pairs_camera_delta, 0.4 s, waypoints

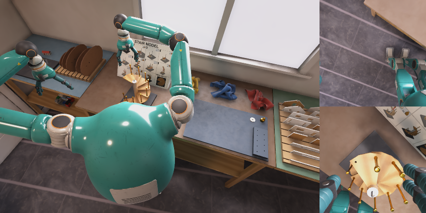R -189 -275 1033, -1 58 82, 90 -35 26, 83, tips 0 -52 151, 12 48 152, -12 48 151. L -525 -86 874, -1 58 82, 98 -16 12, 126, tips 0 75 145, 12 -74 147, -12 -74 147. Base. Camera 992, 0 -58 -82

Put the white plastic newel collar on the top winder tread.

R: position x=+0 y=+0 z=+0 grip=+43 thumb thumb_x=+0 thumb_y=-24 thumb_z=-6 index index_x=+0 index_y=+26 index_z=-5 middle middle_x=+0 middle_y=+26 middle_z=-5 | L: position x=+0 y=+0 z=+0 | base forward=+0 left=+0 turn_left=+0.0
